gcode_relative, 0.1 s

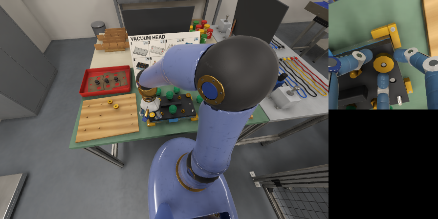R 349 154 62, 1 0 -100, 75 66 0, 36, tips 0 -26 147, 22 13 147, -23 13 146. Base. Head -9 57. Camera 9 141 635, 53 -8 -84, -15 -99 0

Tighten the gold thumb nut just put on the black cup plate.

G91 G1 X0.0 Y0.0 Z0.0 A-0.2 B0.0 C12.6 S35.6
